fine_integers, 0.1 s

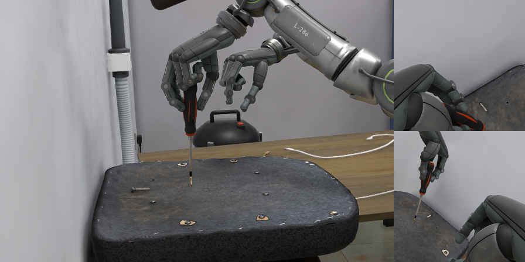R 828 -82 374, 27 41 -87, 70 54 47, 14, tips 18 33 148, 18 78 149, 7 52 88, -12 48 79, -26 47 71. L 896 181 424, 9 1 -100, -96 -25 -9, 19, tips 15 -37 148, 28 -71 148, 7 -75 149, -12 -51 66, -26 -49 60. Camera 677 1450 672, 16 -96 -23, -99 -15 -4
82822,-8185,37440,12624,26922,7712,1450,1773,3271,14828,1823,7792,14929,719,5209,8830,-1165,4799,7889,-2554,4661,7105,89636,18078,42407,-24321,18821,-1005,1852,1520,-3696,14755,2761,-7112,14785,739,-7543,14895,-1172,-5127,6641,-2605,-4949,6041

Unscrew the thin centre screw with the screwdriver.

82871,-8199,37399,12631,26924,7712,1432,1798,3294,14831,1752,7839,14939,704,5192,8822,-1254,4810,7862,-2540,4661,7137,88239,17764,41790,-28297,11895,-905,376,2052,-6270,13863,2652,-6360,14527,688,-6108,14321,-1179,-5146,6604,-2522,-4868,6129
